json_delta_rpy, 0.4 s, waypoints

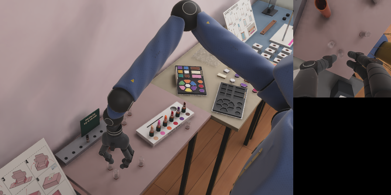R 635 164 103, -5 0 -100, -92 -39 4, 29, tips 0 -27 177, 15 25 178, -15 25 178. Camera 105 819 1211, 39 -64 -66, -83 -56 4

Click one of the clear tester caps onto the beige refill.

{"arm": {"position": {"x": 0.5, "y": 11.1, "z": -18.7}, "rotation": {"roll": 0.5, "pitch": -0.8, "yaw": 1.3}, "thumb": {"thumb_x": 0.0, "thumb_y": -0.1, "thumb_z": 0.0}, "index": {"index_x": 0.0, "index_y": -0.7, "index_z": 0.0}, "middle": {"middle_x": 0.0, "middle_y": -0.4, "middle_z": 0.1}}}
